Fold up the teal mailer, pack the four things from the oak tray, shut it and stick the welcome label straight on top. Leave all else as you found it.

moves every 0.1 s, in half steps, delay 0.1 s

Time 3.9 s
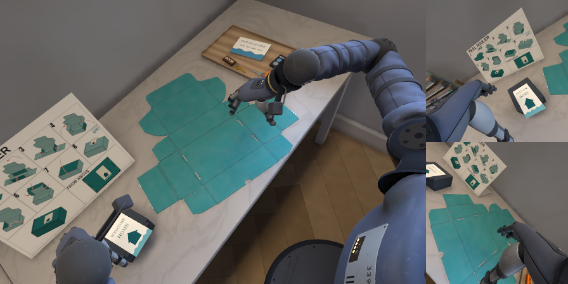C557 R506653365500600500410500544096t515488623i521606624m504606625r487607622l472604602e591637394 L419647279500600500590500456096t515512623i521394624m504394625r487393622l472396602e453638198

hold
R500494500 L500494500
R500482500e500482500 L500482500e500482500
R500466500e502464500 L500466500e500466500
R502452500e500454500 L502452500e500454500
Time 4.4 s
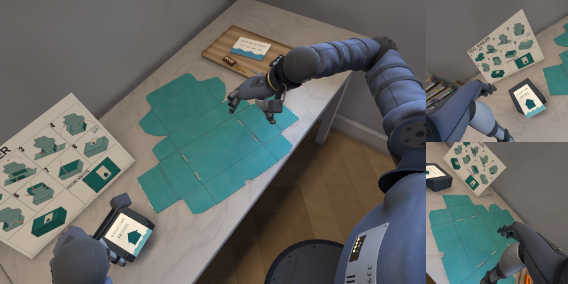C557 R506650365500600500410500544096t515488623i521606624m504606625r487607622l472604602e591636394 L419644279500600500590500456096t515512623i521394624m504394625r487393622l472396602e453636198

R502448500e496456501 L502448500e498452502
R500450500e494458501 L500450500e498456502
R498460500e498462500 L500460500e500462502
R500464500e500462500 L500464500e502460500
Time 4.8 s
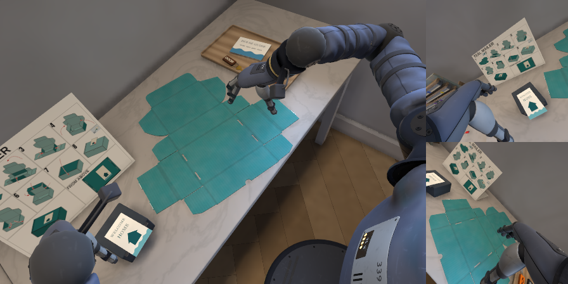C557 R506639365500600500410500544096t515488623i521606624m504606625r487607622l472604602e590627394 L419633279500600500590500456096t515512623i521394624m504394625r487393622l472396602e453626199

R500462498e502460500 L500462500e500460498
R502466500e504460499 L500466498e502464498
R500480500e508470498 L500482500e501476496
L500496500
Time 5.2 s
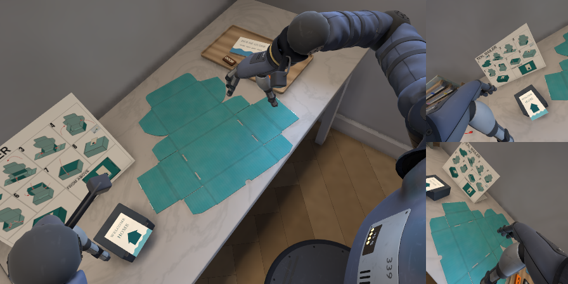C557 R506632365500600500410500544096t515488623i521606624m504606625r487607622l472604602e590618394 L419626279500600500590500456096t515512623i521394624m504394625r487393622l472396602e453618198

hold
hold
hold
hold
B501500495
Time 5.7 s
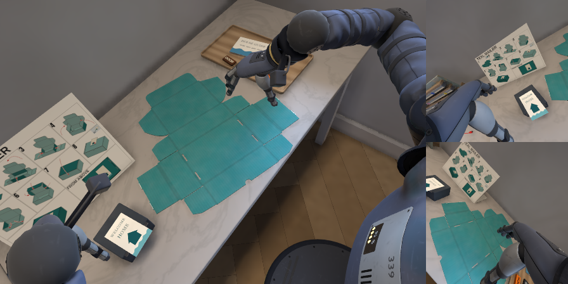C557 R506632365500600500410500544096t515488623i521606624m504606625r487607622l472604602e591617394 L419626279500600500590500456096t515512623i521394624m504394625r487393622l472396602e453617198

B504500483
B509500467
R501502504 L501500506 B512499453
R501502506 B515499441
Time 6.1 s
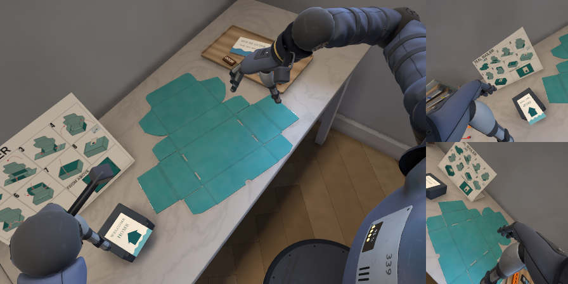C557 R510632368500600500412500548096t515488623i521606624m504606625r487607622l472604602e596617394 L419626286500600500588500452096t515512623i521394624m504394625r487393622l472396602e449617204

L501500506 B517499434
B519499429
R502500500 B519499427
B519499428
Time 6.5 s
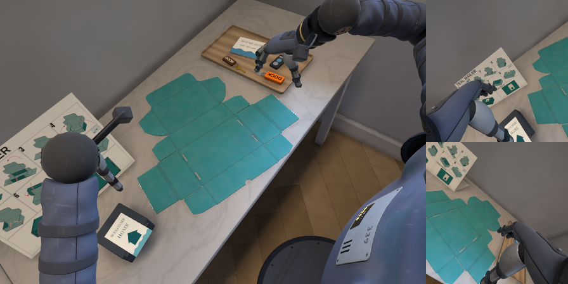C557 R527632383500600500423500564096t515488623i521606624m504606625r487607622l472604602e616616390 L422626320500600500577500436096t515512623i521394624m504394625r487393622l472396602e436617233

B517499434
B515499443
B512499455
R497498496 B508500469
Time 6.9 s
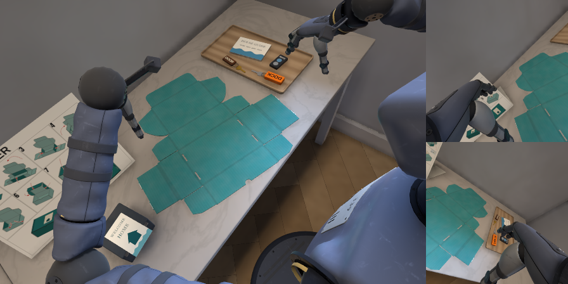C557 R547632394500600500437500578096t515488623i521606624m504606625r487607622l472604602e636616383 L431626353500600500563500422096t515512623i521394624m504394625r487393622l472396602e428617265

B504500484
R497498496 L496498493
hold
hold
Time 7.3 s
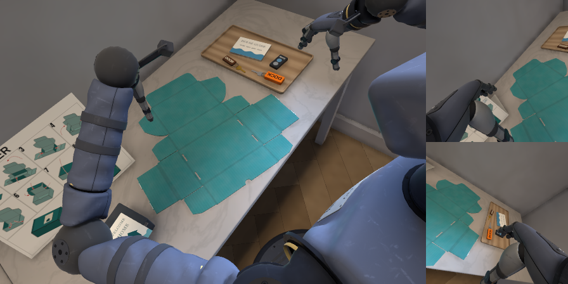C557 R553632396500600500442500582096t515488623i521606624m504606625r487607622l472604602e642616380 L435626362500600500558500418096t515512623i521394624m504394625r487393622l472396602e427617275

hold
hold
R468530513500482502500 L511534485502520500500
R437560521501462506500 L524568466506540501500
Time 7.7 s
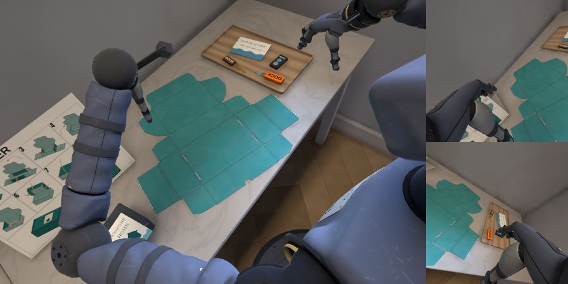C557 R553632396500600500442500582096t515488623i521606624m504606625r487607622l472604602e641616381 L435626361500600500558500419096t515512623i521394624m504394625r487393622l472396602e427617274

R422574527503454505500 L524584458506548501500
R420574527503454505500 L526582460506548499500
R422574528504454507500 L529582461506548499500
R425576530504454507500 L529582463506548499500
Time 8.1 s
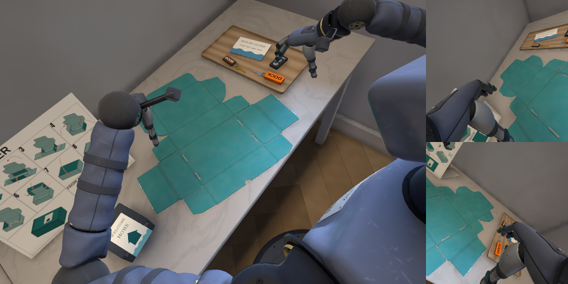C557 R538646401497600500420497560096t515488623i521606624m504606625r487607622l472604602e635625382 L440642354500600504529504404096t515512623i521394624m504394625r487393622l472396602e425626258

R425576530504454507500 L527580462506548499500
R422574528504454507500 L526580460506546499500
R420574529504454507500 L526582460508546498500
R420574529502454508500 L527582462508548498500
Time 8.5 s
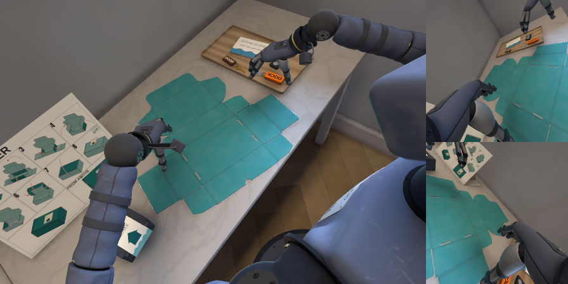C557 R522662407492600500405492530096t515488623i521606624m504606625r487607622l472604602e624635383 L446659346503600508494508400096t515512623i521394624m504394625r487393622l472396602e427632242

R423574530502454508500 L527582462506548499500
R423574530504454507500 L527582464506548501500
R423574530504454507500 L527582464506548501500
R428572527504458507500 L525580464506546499500
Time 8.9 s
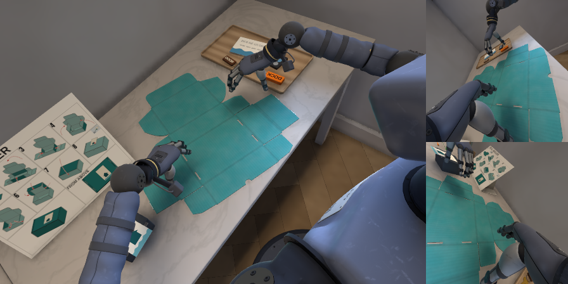C557 R505678413488599497401487497096t515488623i521606624m504606625r487607622l472604602e606643385 L453677338507599512460513409096t515512623i521394624m504394625r487393622l472396602e429635233

R454570516503474505500 L515576476504530499500
R485566505 L504568491e509520502
R502550502 L502548500
R504530501 L502526502
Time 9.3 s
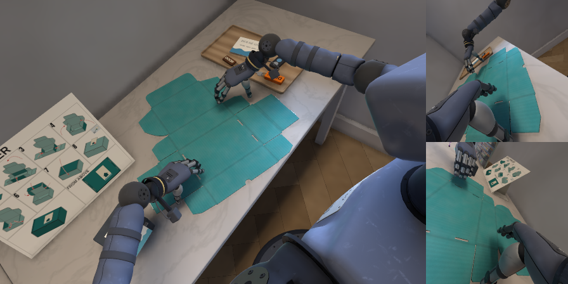C557 R494693416485599496404484476096t515488623i521606624m504606625r487607622l472604602e589647383 L456693333510599513441516421096t515512623i521394624m504394625r487393622l472396602e432640231

R502518502 L502520500
R500516500 L500518500
R497510495 L501510506
R498504488 L502502512
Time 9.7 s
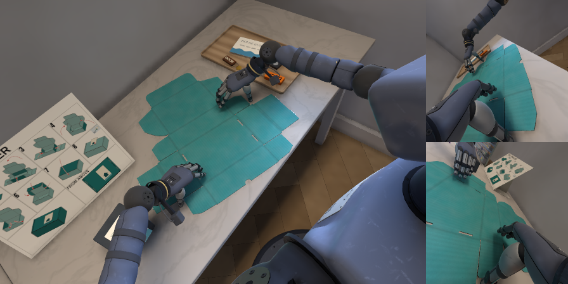C557 R495698417485599496404484477096t515488623i521606624m504606625r487607622l472604602e588649382 L456698333510599512441516420096t515512623i521394624m504394625r487393622l472396602e433642232

R499500484 L503500514
R499500484 L505500513
R505500485500498500500 L513500501500498500500
R513502483500496500500t502502501 L524500487500496500500
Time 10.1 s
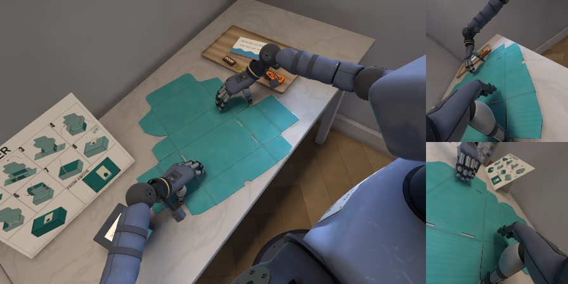C557 R494698414485599496404484477096t514486622i521606624m504606625r487607622l472604602e589650381 L457699336509599512441515420096t515514622i521394624m504394625r487393622l472396602e433643234

R517502482500496500500 L530500477500496500500t500497501
R517500484500496500500t504502501 L530498477500496500500t501496501
R512494498t504502501 L516492480
R506482509t504502501 L505482483t501496501
